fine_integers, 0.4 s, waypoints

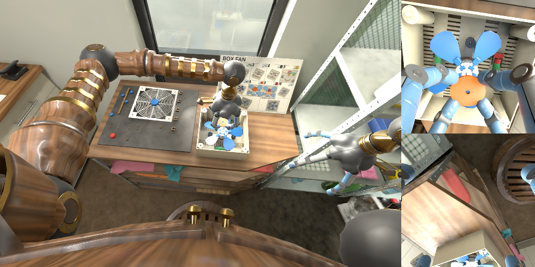R 366 -421 212, 9 15 -99, -25 96 12, 195, tips 0 -110 179, 109 0 179, 0 109 179, -109 0 179. L 556 -58 154, 0 1 -100, 60 80 0, 46, tips 0 33 178, 33 1 178, 0 -33 178, -33 0 178. Base. Head 6 60. Camera 102 2 820, 49 5 -87, 10 -100 0
36597,-42107,21202,-3807,30066,2059,19540,0,-10961,17892,10943,1,17897,5,10946,17896,-10940,3,17898,55576,-5770,15352,-9992,-29717,-96,4628,0,3274,17779,3333,53,17761,40,-3314,17771,-3255,-2,17779,0,0,0,980,10501

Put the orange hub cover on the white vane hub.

36591,-41963,21268,-3809,30061,2036,19540,0,-10955,17894,10935,1,17901,5,10935,17900,-10935,3,17900,55529,-6772,14863,-9942,-29830,-25,3125,0,1970,17181,1326,21,16856,53,-1259,16818,-1257,-62,16876,-4,-19,-4,957,10504
